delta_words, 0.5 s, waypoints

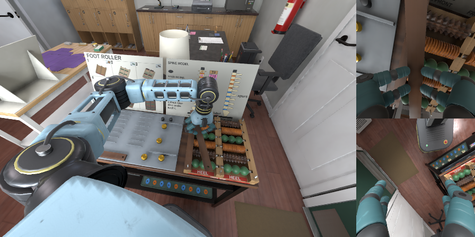R 396 286 -22, 0 100 0, -74 0 67, 112, tips 19 -66 131, 19 66 131, -19 66 131, -19 -66 131. L 89 465 330, -2 100 -1, 99 2 11, 17, tips 19 16 109, 19 -17 110, -19 -17 110, -19 16 110. Base. Head 33 49. Camera 549, 0 75 66, 100 0 0

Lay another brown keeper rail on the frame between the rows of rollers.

R right 1 near 1 tipaway 0 L right 98 down 4 near 5 cw 15 tipright 1 close 15t500497498i500505497m500505497r500495497 B500500500
